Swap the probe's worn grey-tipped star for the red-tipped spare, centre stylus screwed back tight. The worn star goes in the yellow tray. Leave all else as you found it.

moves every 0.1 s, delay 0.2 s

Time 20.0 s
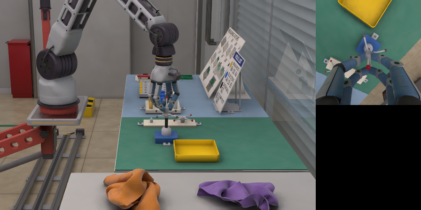C516 R501629688501600500425500434010t519487646i518513646m482506644r482495644e437520740

R499500491500439500500
R501500491500439500500
R503499491499439500500
R505500492500439500500
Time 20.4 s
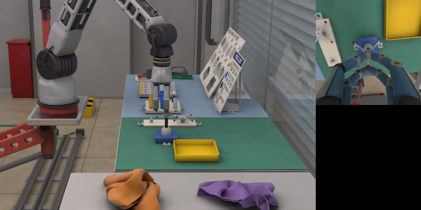C516 R500629684500600500505500400010t519488646i518513646m482506644r482495644e437520738

R506500493500439500500
R508500495500439500500
R509500497500439500500
R509499499500439500500
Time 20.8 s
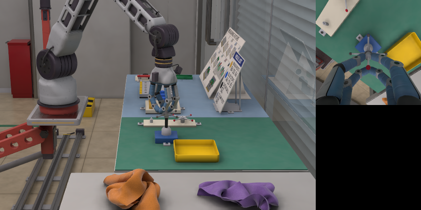C516 R502629681500600500581500442010t519488646i518513646m482506644r482495644e439522736

R509500501500439500500
R509500503499439500500
R508499505499439500500
R507499507500439500500
